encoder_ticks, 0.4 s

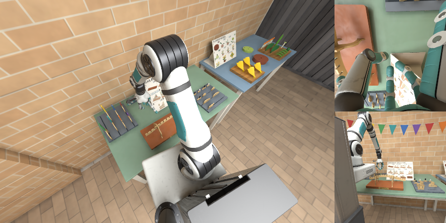R joints -10 32 108 -2 39 55, 573 85 190, 3 -2 -100, 73 -68 4, 23, tips 0 -19 147, 113 -36 129, 12 16 147, -12 16 147, -112 -36 130. Torso joints 759. Base. Camera 7 158 913, 51 -23 -83, -41 -91 0
1933,2411,3273,2021,2491,2671,23,0,-19,147,113,-36,129,12,16,147,-12,16,147,-112,-36,130,759,0,0,2048

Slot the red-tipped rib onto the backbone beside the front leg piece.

1895,2490,3133,2050,2550,2193,24,0,-19,147,112,-36,130,12,16,146,-12,16,147,-114,-37,128,759,0,0,2048
